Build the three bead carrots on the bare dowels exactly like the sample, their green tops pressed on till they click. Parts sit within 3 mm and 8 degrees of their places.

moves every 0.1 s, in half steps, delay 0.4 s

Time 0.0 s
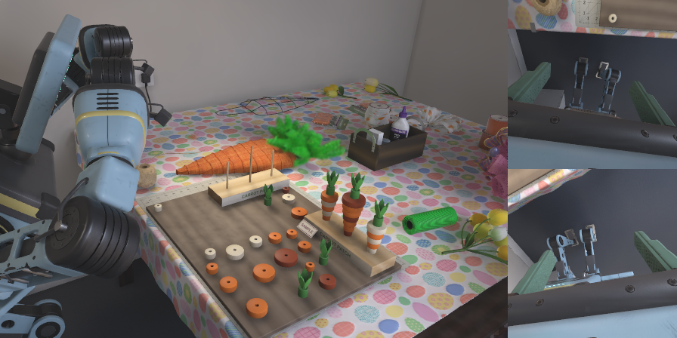C527 R442609442500600500540500408110e449591375 L420609517500600501541501409110e377586573

hold
R500496500 L500496500
R497486499e495484498 L498486501e511502500
R497474499e491470495 L497474499e514496498
R497464499e492462497 L497464499e512484497
R499456498e493458499 L499456498e506472493
R500448500e492454501 L500448500502500499500e499460492
R500450500501500497500e492454501 L500450500e494456492
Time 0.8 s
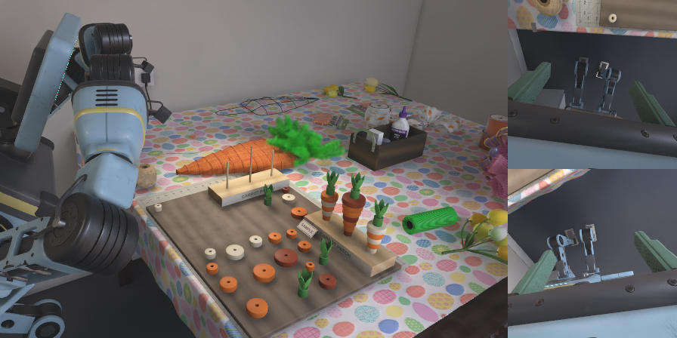C527 R442605442500600500540500408110e448587375 L419606517500600501541501409110e379585573

R501454502e491456500 L500454500e493456494
R501458502500500500500e491458500 L500458500e491458495
R500462500e494462501 L500462500e492462497
R500466500e495464498 L500466500e495464498
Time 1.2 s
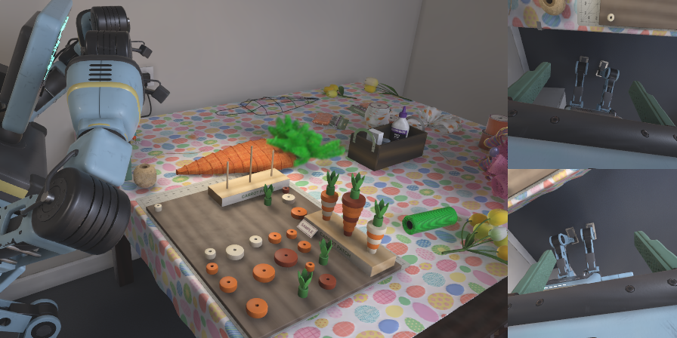C527 R441595442501600500540500408110e447577375 L419595516501600501541501409110e379577571

R500462500e493460499 L501462502e493462499
R500460500e493460499 L501460502e494460496
R500458500e493460499 L500460500e494460496
R501460502e493460499 L502460499e494460496
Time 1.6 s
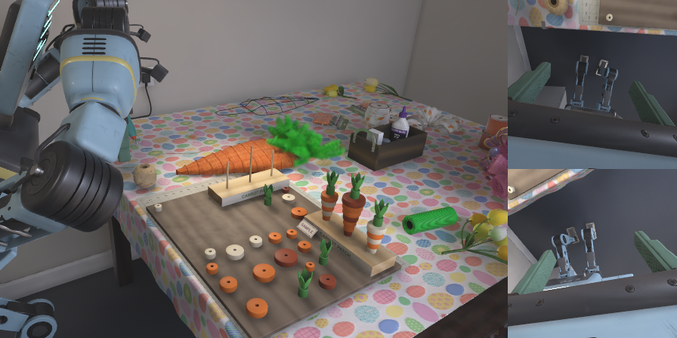C527 R441586442501600500540500408110e445569375 L419586516501600502541501409110e377568570

R501462502e493460499 L502460499e494460496
R500460500e494460501 L500460500e494460496
R502460499e496462500 L500460500e495462498
R502460499e496460500 L500460500e495460498
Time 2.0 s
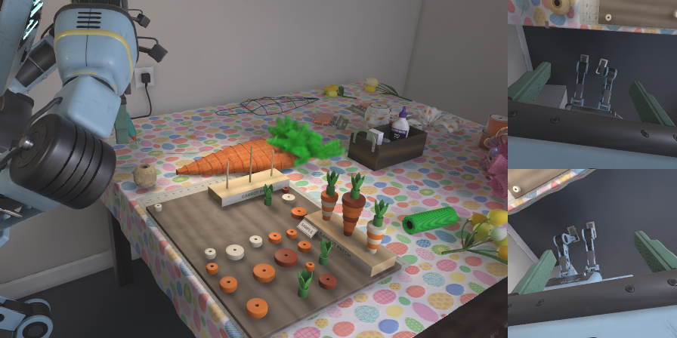C527 R441577442501600500540500408110e443559375 L419577517501600502541501409110e376559569

R501460502e495458498 L502462499e495458498
R501468502e494460496 L503468501e494462501
R501480502e496470495 L501480502498500501500e495472502
R502492499 L501492502
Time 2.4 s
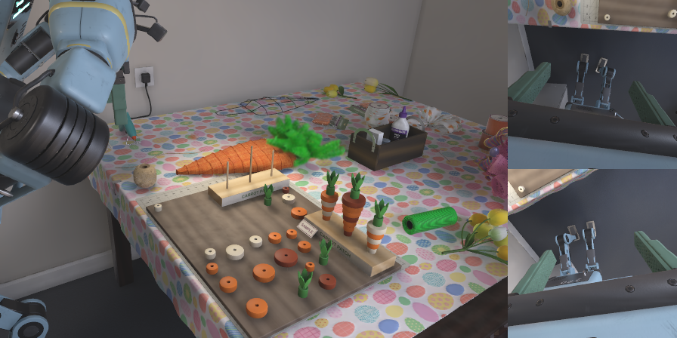C527 R442568442501600500540500408110e442551375 L419568517501600501541501409110e375550568

R502498499499500503500 L502498499
L502500499
hold
hold
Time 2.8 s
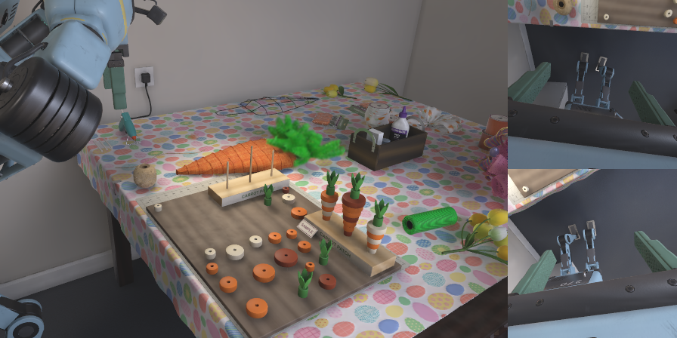C527 R442563442501600500540500408110e441544374 L420564517500600501541501409110e374544568

hold
B502499495
R500500500 B507495484
B513491470
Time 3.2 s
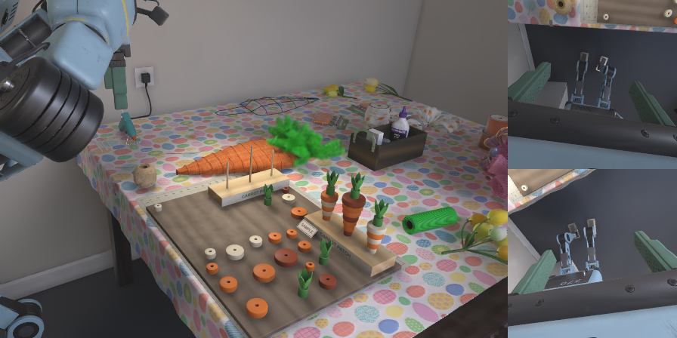C527 R442563442500600500540500408110e442545374 L420564517500600501541501409110e374545568

B518487457
B523483446
B526480437
B529478430
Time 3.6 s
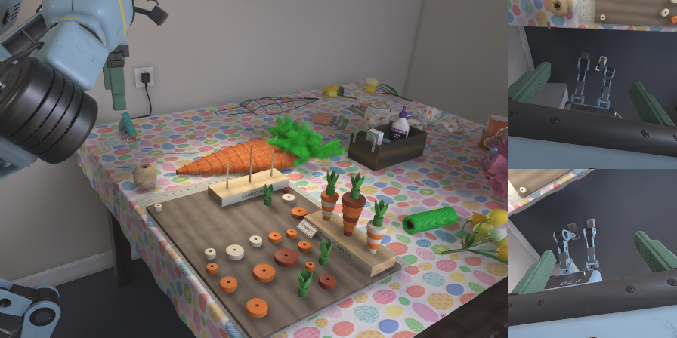C527 R444563437500600500535500406110e441544369 L425563512501600501537500407110e383544566

B530478428
B529478428
B528478432
B526480437
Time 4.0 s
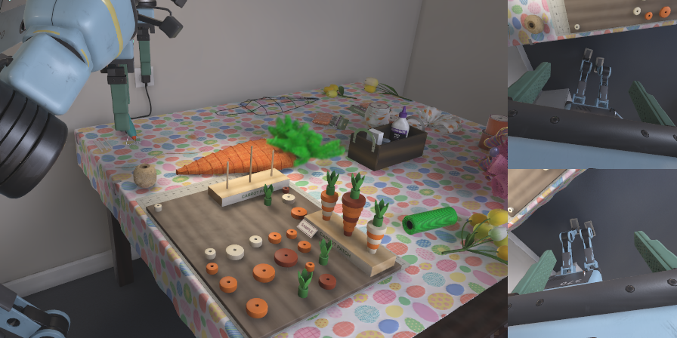C527 R453563412500600500517500402110e437545346 L449564490500600501519500402110e417544551

B522483446
B517487457
B512492470
B507496484
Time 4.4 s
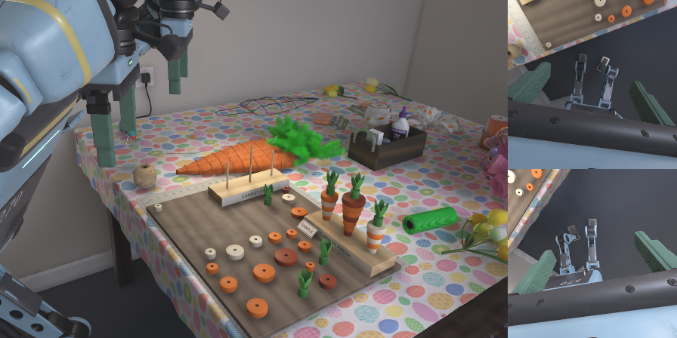C527 R457563384500600500496500400110e428545323 L470564461500600501498501400110e450544527

hold
hold
hold
hold
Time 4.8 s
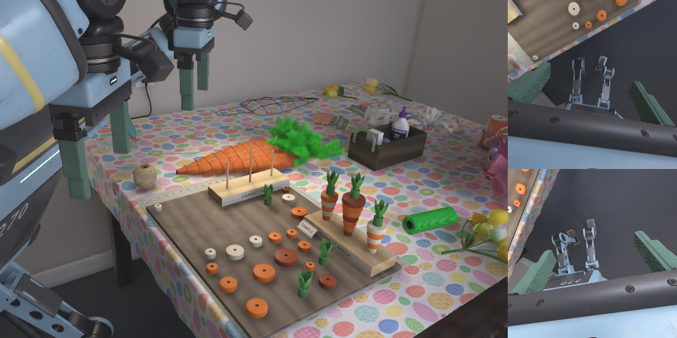C527 R457563370500600500486500401110e422545313 L477564445500600501488501401110e464544513

hold
hold
hold
hold
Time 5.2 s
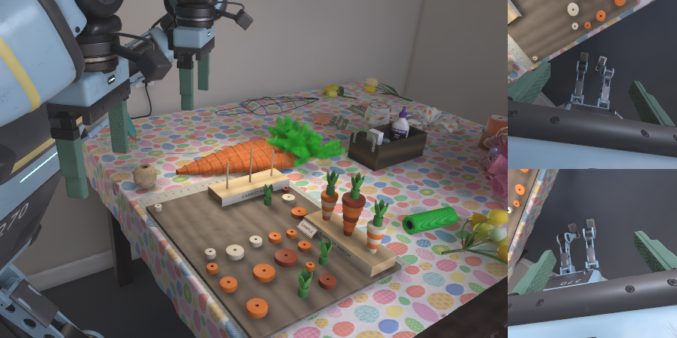C527 R457563371500600500487500401110e422544313 L477564446501600501488501401110e464544514

L509514516e495502522
L521530537498504501460e491506544
L533544558500512504460e490516560
L538556570501518508460e491528563
L543562575501522508460e494536560
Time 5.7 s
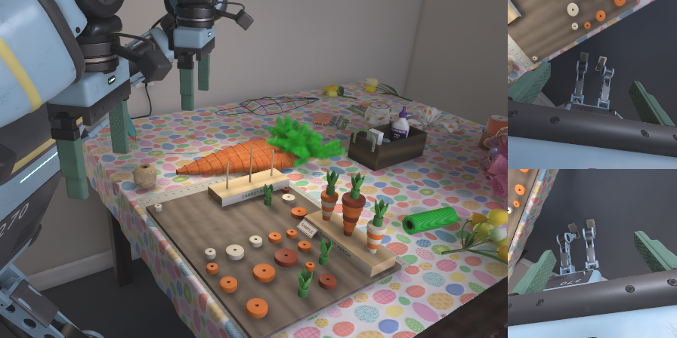C527 R457563370500600500487500401110e422544313 L477564446501600500488501401110e464544515

L543564575501524508461e491534557
L543562575503524507500e490532551
L543562577503524507500e487528545
L543564577504522509500e487524539
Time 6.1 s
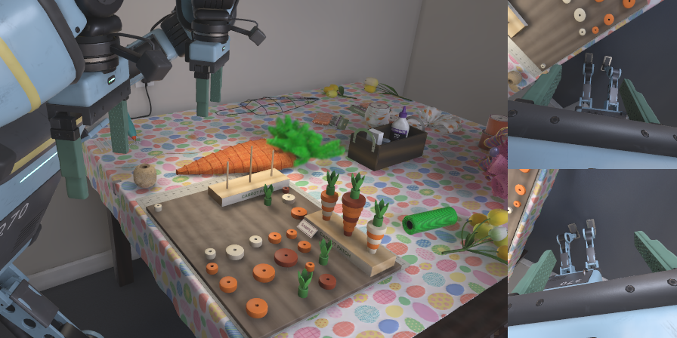C527 R457563370500600500487500401110e422545313 L484575459497600501478500402067e462550528

L543562577503522507500e492530532
L543562575505524506500e493526527
L543564575505524506500e493522523
L543562575505524506500e497522517
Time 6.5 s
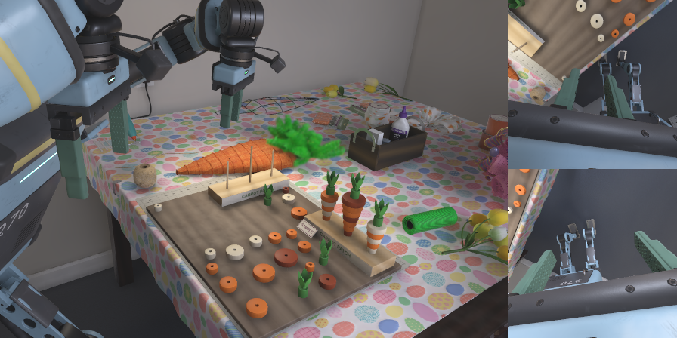C527 R457563370500600500487500401110e422545313 L494589476490599504461500408035e459556538

L543564577505524506500e498528516
L543564577505524506500e501530513
L543564575507524506500e505530506
L543566575507524506500e504530505
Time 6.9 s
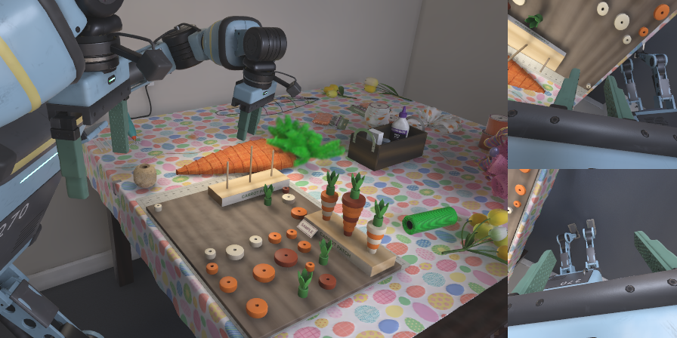C527 R457563370500600500487500401110e422545313 L503602493486599509445500416035e458562544

L543564575506524504500e507526501
L543564575506524504500
L543566575509524505500
L544568574509524505500
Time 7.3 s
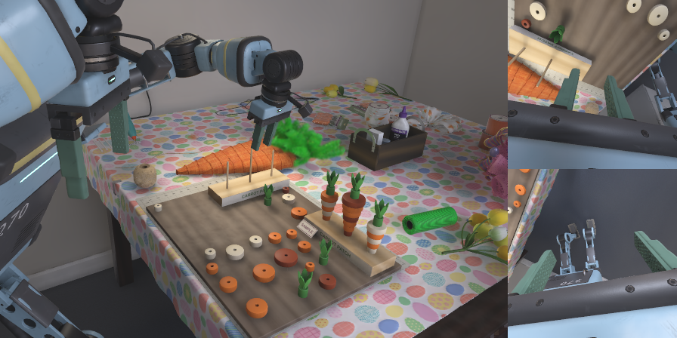C527 R457563370500600500487500401110e422545313 L513617510482597516431500428035e459569545

L544566574508524503500
L542566573508524503500
L540566570508522503500
L533556553505518502500
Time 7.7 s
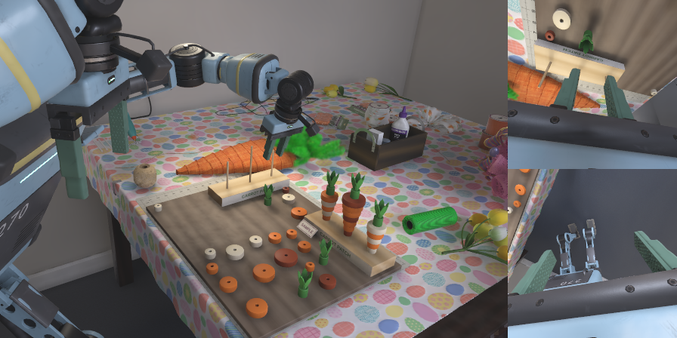C527 R457563370500600500487500401110e422545313 L522631527482595525419499441035e462576544

L523542536504512498500
L512522517
hold
L501498497500500500500
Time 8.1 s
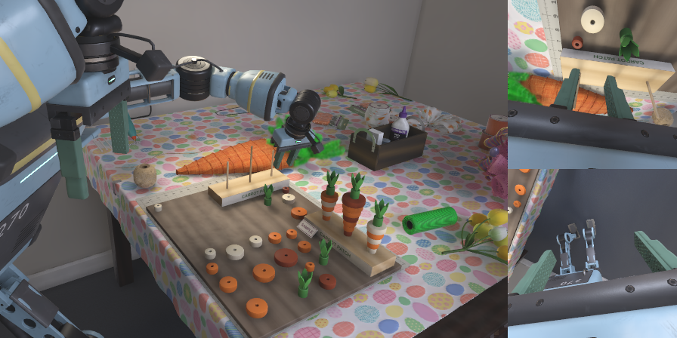C527 R457563370500600500487500401110e422545313 L531646543483593533410499456035e465583540

hold
L502500499
hold
hold
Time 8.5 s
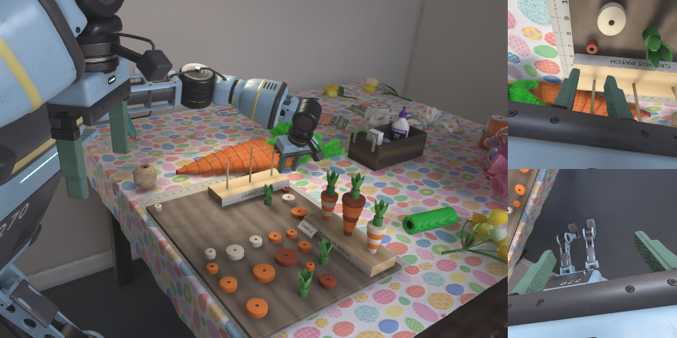C527 R457563370500600500487500401110e422544313 L533650546485593534409500459035e466585539

L503530503
L505560506
L505570506
L504562505
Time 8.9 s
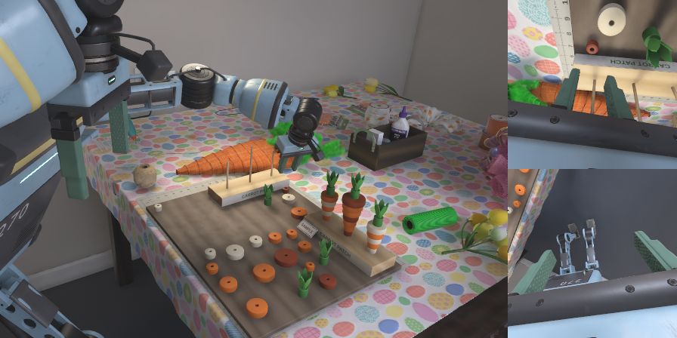C527 R457563370500600500487500401110e422545313 L533650546485593534409500459035e466585539

L503548501
L501532502
L501520502
L500512500
